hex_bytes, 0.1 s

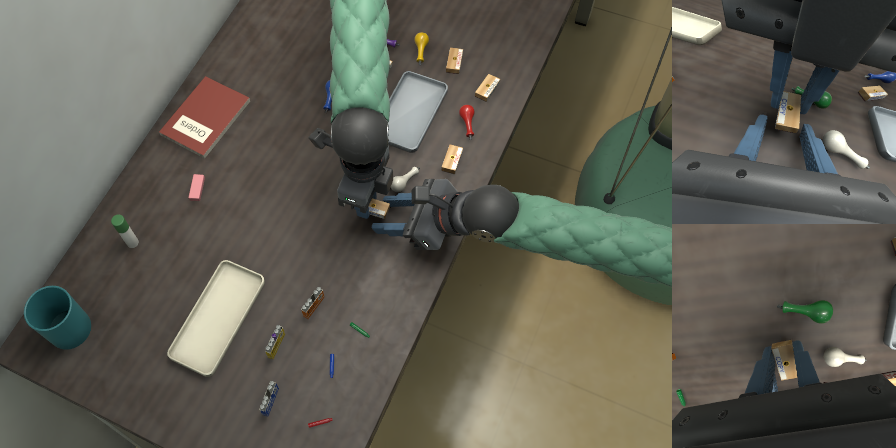R -40 1205 666, 0 100 0, 37 0 93, 25. L -7 1223 652, -78 55 31, 37 0 93, 45. Camera 2022, -7 88 46, 100 8 0

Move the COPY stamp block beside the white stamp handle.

805805828800800800D26800800800800800800973
